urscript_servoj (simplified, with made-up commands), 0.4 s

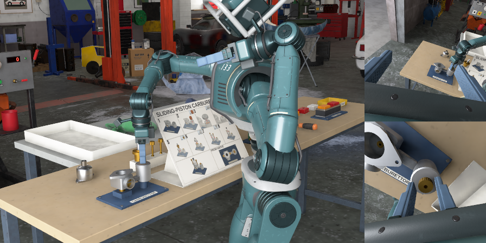R joints 95 35 -112 112 -94 71 73, 399 -122 119, 0 -1 -100, 6 -100 1, 33. L joints 10 66 92 144 -50 100 28, 188 294 511, 84 -46 -29, -49 -87 -6, 110. Torso joints 488. Base. Camera 308 1535 659, -3 -97 -24, -100 4 -2
right: servoj([1.6537, 0.6046, -1.9558, 1.9471, -1.6349, 1.2414, 1.2808])
right: rq_move(178)
left: servoj([0.1729, 1.1518, 1.6139, 2.5074, -0.8692, 1.7404, 0.4863])
left: rq_move(0)
set_torso([0.488])
set_base([0.000, 0.000, 0.0000])

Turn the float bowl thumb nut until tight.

right: servoj([1.6611, 0.6070, -1.9655, 1.9488, -1.6291, 1.2276, 0.4397])
left: servoj([0.1728, 1.1537, 1.6136, 2.5069, -0.8695, 1.7395, 0.4868])
